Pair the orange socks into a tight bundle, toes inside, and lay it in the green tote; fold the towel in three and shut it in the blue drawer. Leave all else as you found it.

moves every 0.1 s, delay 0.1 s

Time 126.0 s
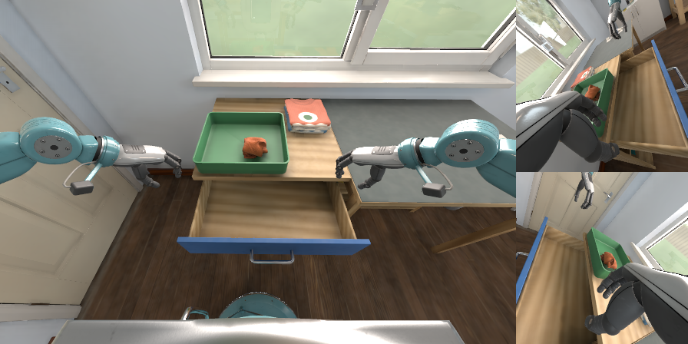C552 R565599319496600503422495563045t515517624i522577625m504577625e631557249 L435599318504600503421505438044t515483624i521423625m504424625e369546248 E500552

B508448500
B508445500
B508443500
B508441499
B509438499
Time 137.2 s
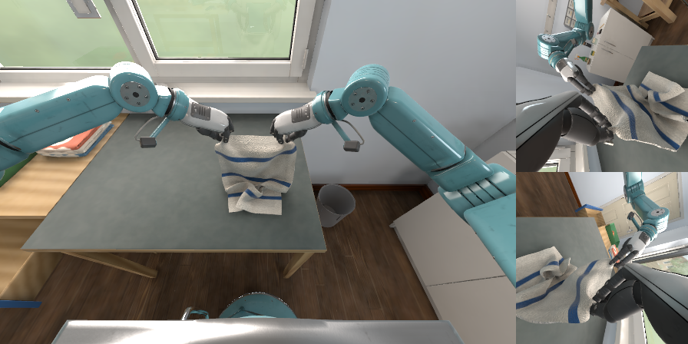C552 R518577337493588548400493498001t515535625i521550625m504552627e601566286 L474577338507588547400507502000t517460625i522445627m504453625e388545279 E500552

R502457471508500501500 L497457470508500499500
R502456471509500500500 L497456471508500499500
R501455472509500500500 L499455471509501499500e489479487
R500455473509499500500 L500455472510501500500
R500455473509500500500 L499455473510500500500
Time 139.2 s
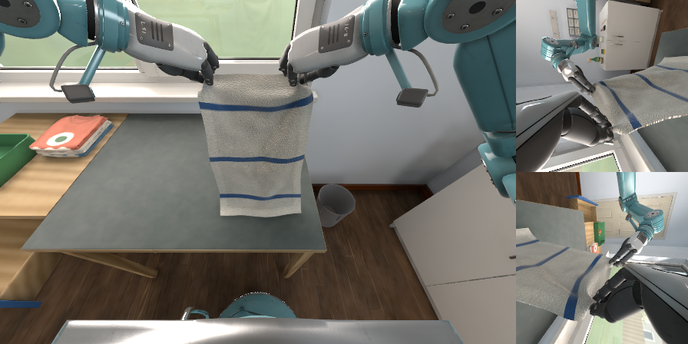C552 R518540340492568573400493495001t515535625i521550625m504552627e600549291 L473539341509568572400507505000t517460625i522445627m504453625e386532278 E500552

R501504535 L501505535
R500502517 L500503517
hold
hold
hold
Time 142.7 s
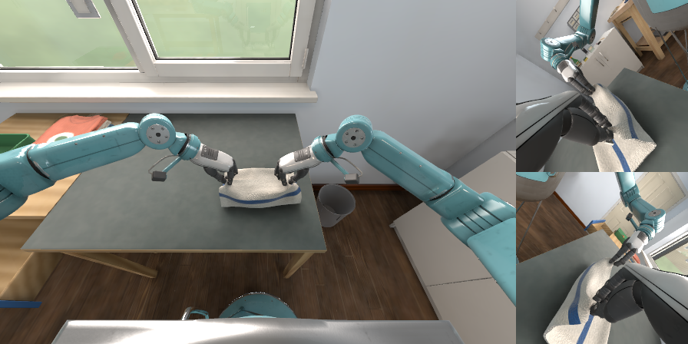C552 R521608324492599509400492501001t515535625i521550625m504552627e603576277 L476608324509599509400509499000t517460625i523445627m504453624e390557279 E500552

R500523529496500500500 L500523529495500501500
R500523529496500500500 L500523529496500500500
R500522527497500500500 L501522528497499500500
R501520526498500500500 L501521526498499500500e525507512
R501518525 L500518525499500500500e525505511
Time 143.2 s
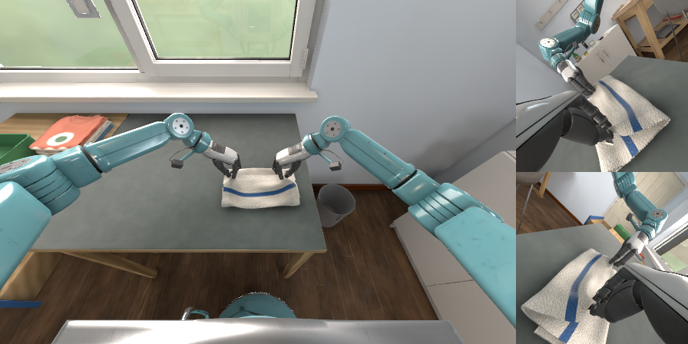C552 R521622341492600501400492501001t515535625i521550625m504552627e589579285 L476622341508600500400508498000t517460625i523445627m504453624e406564288 E500552

R500517524 L500516525e525505510
R500515521500501500500 L500515521
R500509513 L500509513
hold
hold
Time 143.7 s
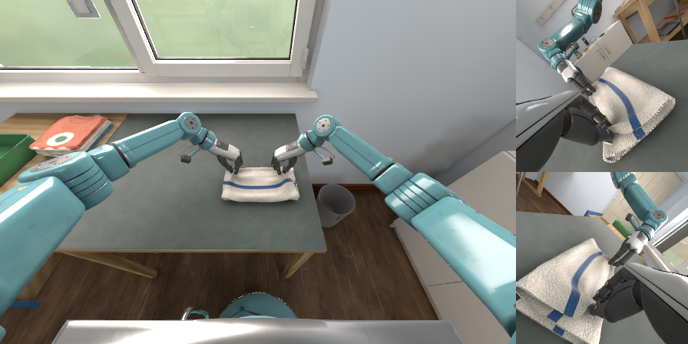C552 R521627349491600500400491502001t515535625i521550625m504552627e581578289 L476627349508600500400508499000t517460625i523445627m504453624e415566291 E500552

R501501500
Rt506545474m501481489 Lt505456473
R502500500t504532485i498484492m500492494 L498500501t502470484i497520490m501502497
R503500500t501501497i500513501m500513498 L497500501t499503497i499492499m500482501
R503500500t500478500i500525501m500528499 L496500501t498527500i499480499m500470502
R503499501t500473500i499529499m501526499 L497499500t498532500i499474498m500467501
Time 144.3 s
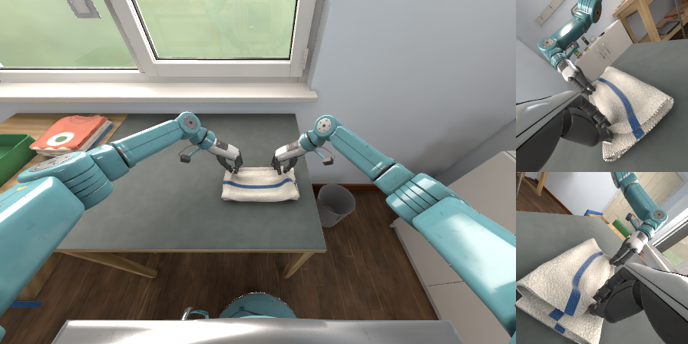C552 R522627349492600501400492502006t516536624i522556626m504559625e582578289 L475627349508600500400508499002t516460623i522441626m504444624e415566291 E500552

R503499501i499523498m501522499 L497499500t499527500i499478499m500478500
R503499500t500490499i500511499m500508499 L497499500t500511499i500490499m500491499
R503499500t500498500i500503500m500502500 L497499501t500502500i500498500m500499500
R503499500m500498501 L498499500
R503498500 L497498500
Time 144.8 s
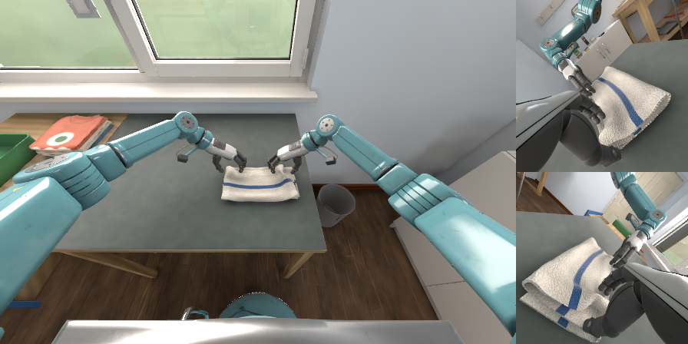C552 R524627349492600500400492502057t515511624i521582625m504583625e583577289 L473627349508600500400508499057t515489624i521417625m504417625e414566291 E500552

R503496500m500499500 L496497500
R505494499500500501500 L495494499500500499500
R506493498 L495493498500500498500
R506493496500500502500 L495492497500500498500
R505492495 L495492496
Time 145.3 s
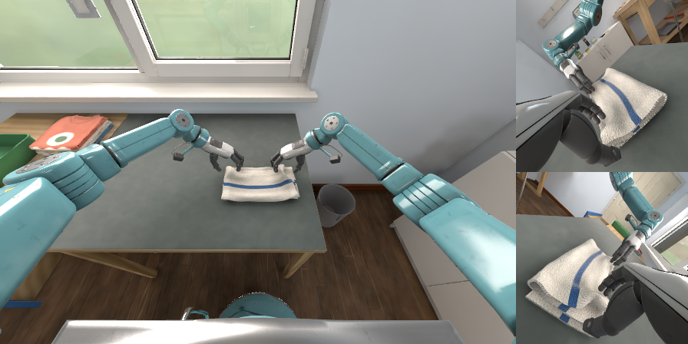C552 R526624349490600501400490502055t515511625i521582625m504582625e586577288 L471624349510600501400510499056t515489625i521418625m504418625e410565290 E500552

R505494493500500501500 L496494493500500499500
R503496490500500501500 L499496489
R502499485e515502491 L501499484
R502501481 L503501481
R502505482 L503506482
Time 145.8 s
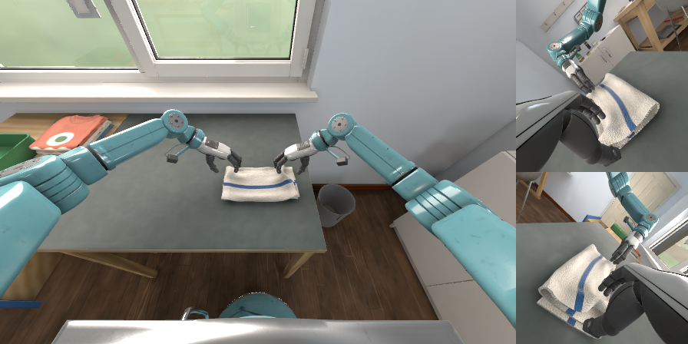C552 R528622344488599501401488502055t515511625i521582625m504582625e591578285 L470622344511599501401511499056t515489625i521418625m504418625e405565287 E500552

R500510485 L503511485499500499500
R499518491500499502500 L503518491499500498500
R499523497500500503500 L502522497500500497500
R499516500 L501516500
hold
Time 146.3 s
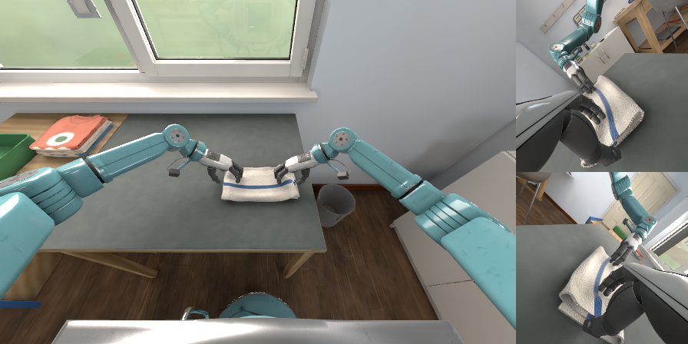C552 R528630338486599501401486502055t515512625i521582625m504582625e594583279 L472630338514599500401514498056t515489625i521418625m504418625e403570283 E500552

hold
R500502500
hold
Li500501501
Rm499501501
hold
Rt499501499
Li501500500
Ri501500501
hold
Li500500499
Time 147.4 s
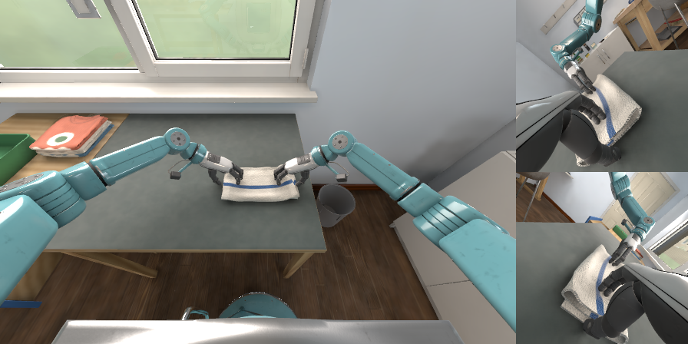C552 R528630338486599501401486502055t515511624i521582626m504582626e594583279 L472630338514599500401514498055t515489625i521418625m504418625e403570283 E500552

Rt500501501 Lm500499500
Rm500500499
Rt500505500i500496499m500495499 Lt500495500i500505500m500504500
R498502500t500505500i500495499 L502501500m500505500
R497502500500499501500 L503501500500500499500t500495500i500505500e501498502
R497502500500499502500t500505500i500495500m500495500 L503501500t500496500i500505500m500505500
R497502500i500495500 L502501500500500499500t500496500i500505500m500505500
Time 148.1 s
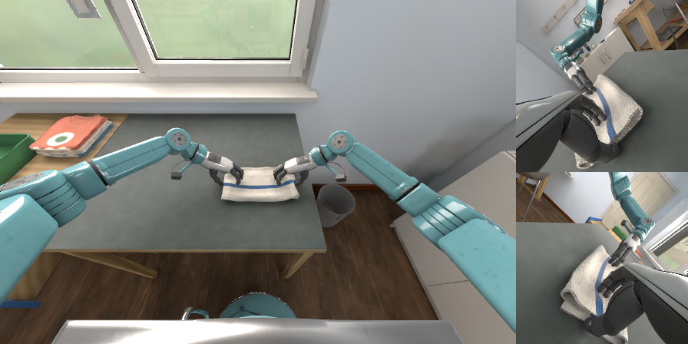C552 R527630338485599501401485502049t515514624i521578625m504578625e594583279 L473630338515599500401515498046t515484625i521423625m504422625e403570284 E500552

R496502500499500501500i500495500m500496500 L503501500500500498500t500496500m500505500
R496502500499500502500t500505500i500495500m500495500 L503501500t500496500i500504500m500505500
R496502499500500502500i500495500 L503501500500500499500t500495500i500505500m500505500
R496502499t500505500i500495500m500496500 L503501500500500499500t500495500m500505500
R496503500500500501500t500506500i500495500m500496500 L503501500500500499500t500495500i500504500m500505500
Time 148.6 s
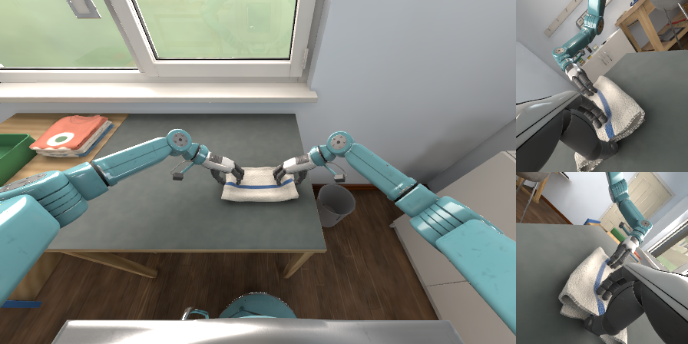C552 R525630338482598501402482502042t515515624i521572625m504572625e593583279 L475630338518598501402518498035t515479625i521429625m504429625e404571284 E500552

R496503500500500502500i500495500m500496500 L503501500500500498500t500494500i500505500m500505500
R497503499500500503500t500506500i500494500m500496501 L503502500t500493499i500505500m500505500
R496504499t500507500i500494500m500496501 L503502500500500498500t500497499i500505500m500506500
R496504500499500502500i500494500m500495500 L504502500500500498500i500505500m500506500
R496504500499500502500t501508500i500493500m500494500 L503503500499500498500i500506500m500506500
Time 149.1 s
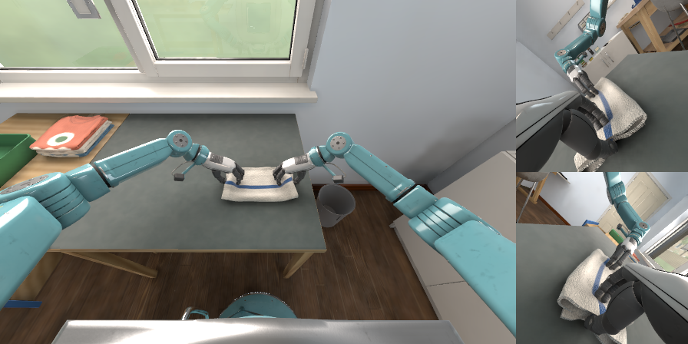C552 R524630338480598501402480502035t514515625i522565626m504565626e593584279 L476630338520598501402520498029t514479625i521435626m504435626e404572284 E500552

R496505499500499503500t501509499i500493499m500494499 L503503500499500498500t502498500i500506500m500506499
R496505499t501509499i500492499m500494499 L503503500500500498500i500506500m500507499
R496505499500500503500t501509499i500492499m500494499 L503504499500500498500i500507499m500507499
R496505499m500495500 L503504499i500507500m500506500
R497505499t500507500i499493500m500495501 L503505499i500507500m500506500
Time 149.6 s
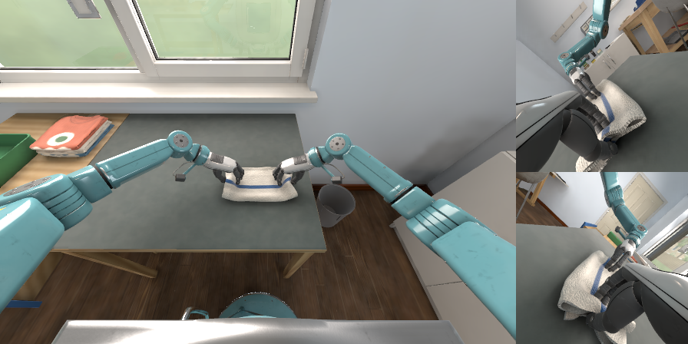C552 R522630338476597502403476502021t515520625i522556626m504557625e592585279 L478630338523597501403523498023t513481625i521443626m504443626e405573283 E500552

R497505500499500501500t500508500i499493499m500495500 L503505499499501499500i500507499m500506499
R497504500t500509500i500493499m500494500 L503505499i500509498m500507499
R497504500t501504499i500493498m501493499 L503504499m500507499
R498502499m501493499 L502502499500500499500t502489499i499505499m500503499
R499496499500500499500t502520496i498490496m501494497 L501497499500500500500t504470493i497515493m501508495
